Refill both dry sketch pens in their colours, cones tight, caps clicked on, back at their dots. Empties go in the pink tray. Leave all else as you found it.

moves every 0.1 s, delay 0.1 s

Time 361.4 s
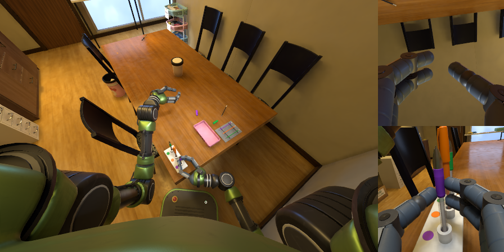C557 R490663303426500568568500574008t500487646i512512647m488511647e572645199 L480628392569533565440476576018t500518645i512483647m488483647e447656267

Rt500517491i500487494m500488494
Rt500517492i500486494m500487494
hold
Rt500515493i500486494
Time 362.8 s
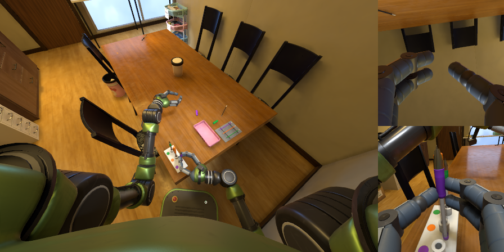C556 R491651305427499568568496573005t500489644i512511647m488511646e570642198 L481637395569533565440476576018t500518645i512483647m488483647e447653264

R518483555515504489500 L502509502
R520484561516505488500
R521485565517505487500
R520486565517505487500
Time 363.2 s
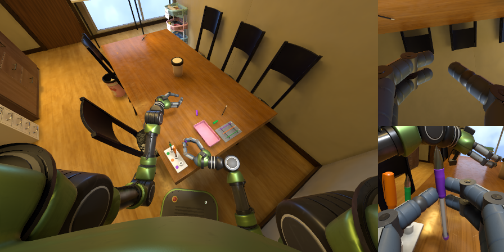C557 R497648325430496571570476567005t500489644i512511647m488511646e561651210 L483643397568533565439476576018t500518645i512483647m488483647e448656266

R520486566517505486500
R519487566516505486500
R518487567516505485500
R517488567517504485500
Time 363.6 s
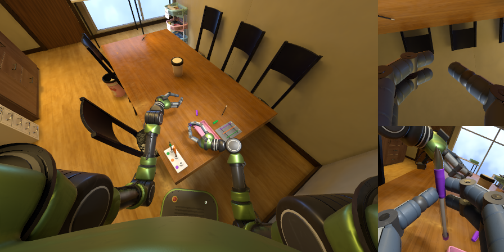C557 R504643347433492574567453557005t500489644i512511647m488511646e557656229 L483643397568533565439476576018t500518645i512483647m488483647e448656265

R515490567517504484500
R514491568517504484500
R511493568516504483500t500514494m500487494
R509495568516504483500
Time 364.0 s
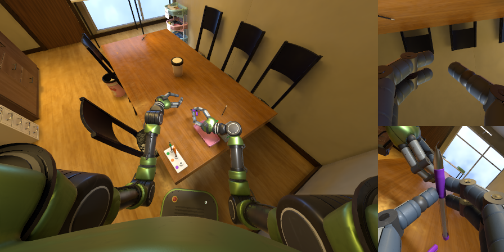C557 R509640370434489574559432543005t500489644i512511647m488511646e556657250 L483643397568533565439476576018t500518645i512483647m488483647e448656265

R504499568516503483500
R499504567515503482500
R491511563514503483500
R483518556513503484500
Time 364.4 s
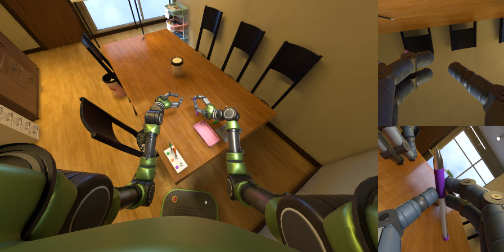C557 R510640393434488575545415526005t500489645i512511647m488510646e556652270 L483643397568533565439476576018t500518645i512483647m488483647e447656265

R475525543510502487500
R471528530507502490500
R474525516504501493500
R480519507 L500499499
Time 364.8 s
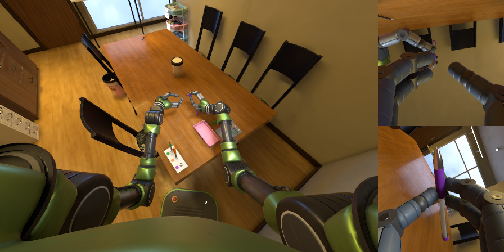C557 R502648408434489575533407515005t500489645i512511647m488510646e553647282 L483643397568533565439476576018t500518645i512483647m488483647e448656265

R488510501
hold
hold
hold
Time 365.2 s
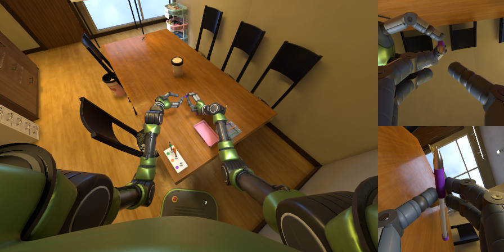C557 R498652409434490575530406514005t500489645i512511647m488510646e551646284 L483643397568533565439476576018t500518645i512483647m488483647e448656265

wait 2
L502501502
L505502505
L510505510500501500500
L514506513
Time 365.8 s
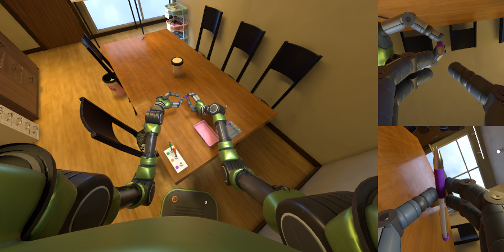C557 R498652409434490575530406514005t500489645i512511647m488510646e551646284 L484644398568533565439476576018t500518645i512483647m488483647e448656266

L515507514
L514506512
R500499499501500500500i500485493 L510505509
L507503505t500497501i500505500m500505500
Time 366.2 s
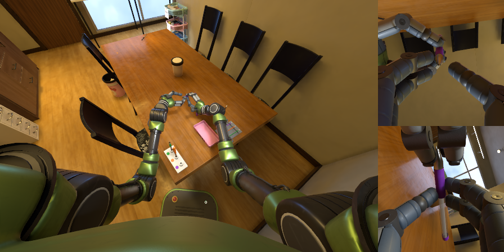C557 R498652409434490575530406514005t500489645i512511647m488510646e551646284 L488646402569533565440476576018t500518645i512483647m488483647e449655270

R500499499 L504500503t500496501
Lt500495500i500506500m500506500
Lt500494500i500506500m500506500
Lt500494500i500501500m500506500
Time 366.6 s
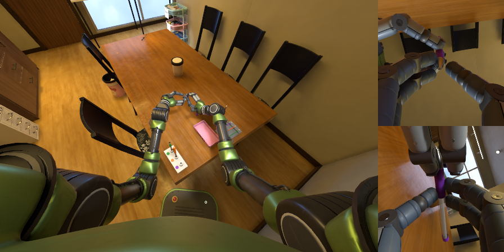C557 R498652409434489575530406514005t500489645i512511646m488510646e551647284 L490647404569533565440476576009t500514646i512487647m488488647e449655271

Lt500495500m500506500
L500499499499500499500t500494500m500505500
L500500499495498495500t500497498i500506498m500502499
L500500499489495490500t500496497i500510497m500503498
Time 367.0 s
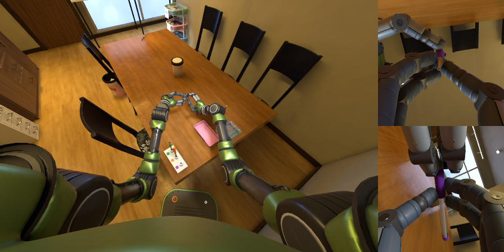C557 R498652409434490575530406514005t500489645i512511646m488510646e551646284 L490647404569533564440477576000t500508646i512487647m488494647e449655271

L499499500484492485500
L499499500479490481500t500494498i500510497m500503499
L498499501475488477500m500503499
L498499501470486472500
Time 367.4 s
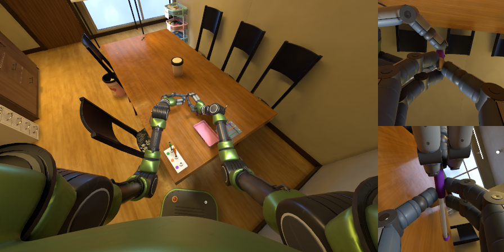C557 R498652409434490575530406514005t500489645i512511646m488510646e551647284 L489647404569533564431502573000t500508645i512489647m488497645e450654273

L498500501465483467500t500494497
L498501501460481463500i500510496
L498501500457480461500t500493497
L498501500456480460500i500511496m500503499
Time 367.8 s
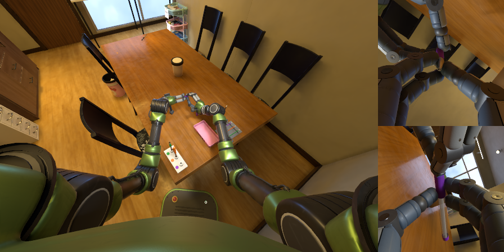C557 R498652409434490575530406514005t500489645i512511646m488510646e551646284 L489648405569532565431555547000t500508645i512489647m488497645e451652279

L498502499455480460500t500492496i500512495m500504498
L499502499455480460500t500490496i500513495
L499502498455480459500
L500502498455480459500
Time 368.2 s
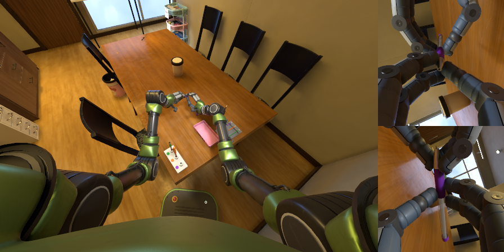C557 R498652409434490575530406514005t500489645i512511646m488510646e551646284 L488649405569532565462592495000t500507645i512489647m488498645e450649289

L500502497455480459500
L500502497455480459500
L501501496456480459500
L501501497456480459500
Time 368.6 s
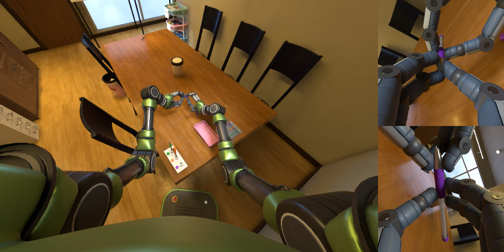C557 R498652409434490575530406514005t500489645i512511646m488510646e551647284 L488650404569533565513582445000t500507645i512489647m488498645e447646295

L501500496456480459500
L502500497456480459500
L502500496456479459500
L502499496456479458500
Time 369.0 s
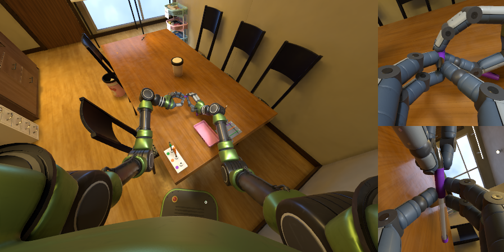C557 R498652409434490575530406514005t500489645i512511646m488510646e551647284 L489650403569533565557530424000t500507645i512489647m488498645e444645296

L502498496456479458500
L502498497456480458500
L502498497456480459500
L502497497456480459500
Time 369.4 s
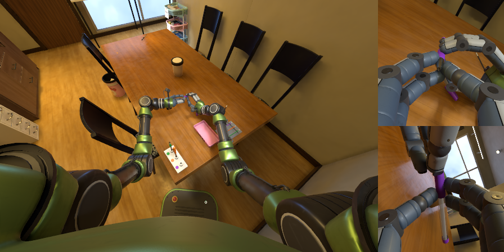C557 R498652409434490575530406514005t500489645i512511646m488510646e551647284 L489650402569533565572462443000t500507645i512489647m488498645e444648291

L502496498456479459500
L502496498457479459500
L502497498462481464500
L501497498469485470500t500493497i500510496
